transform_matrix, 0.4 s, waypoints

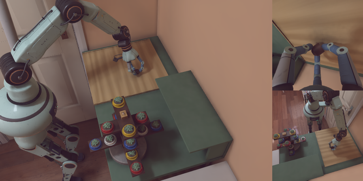R 549 179 42, 28 -30 -91, 52 85 -12, 28, tips 0 -24 145, 19 10 145, -19 10 145. Base. Camera 473 -900 1130, 4 65 -76, 99 -11 -4
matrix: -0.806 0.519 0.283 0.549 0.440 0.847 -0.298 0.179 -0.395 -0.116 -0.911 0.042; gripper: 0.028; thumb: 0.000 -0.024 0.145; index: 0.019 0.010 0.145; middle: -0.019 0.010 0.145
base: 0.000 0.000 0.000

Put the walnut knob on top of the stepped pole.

matrix: -0.748 0.538 0.389 0.548 0.347 0.816 -0.462 0.180 -0.566 -0.211 -0.797 0.038; gripper: 0.013; thumb: 0.000 -0.014 0.141; index: 0.008 0.003 0.140; middle: -0.007 0.002 0.139
